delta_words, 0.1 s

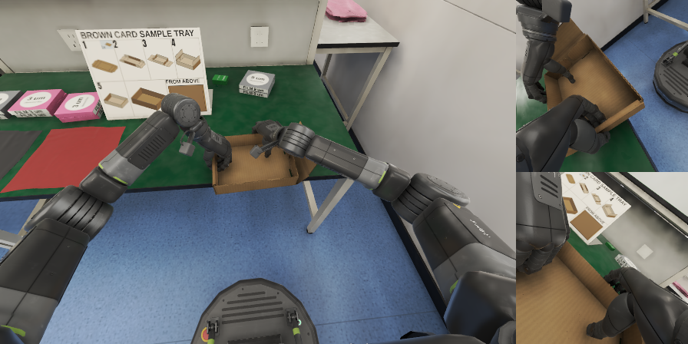R 19 498 475, -13 95 27, -42 -30 86, 75, tips 13 2 125, 21 92 125, 4 92 125, -13 87 122, -28 89 109. L -132 507 377, -28 96 -5, -95 -28 -15, 6, tips 15 -37 124, 21 -58 124, 4 -59 124, -12 -59 121, -27 -59 109. Base. Head -6 46. Camera 530, 1 82 58, 100 -2 0

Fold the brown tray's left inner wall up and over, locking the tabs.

R right 1 down 18 tipaway 1 open 3t502496500i500499501m500500500r500500500l500501500 L left 2 down 5 tipleft 1 open 1t500500500i500499500m500499500r500499499l501498500 E499500
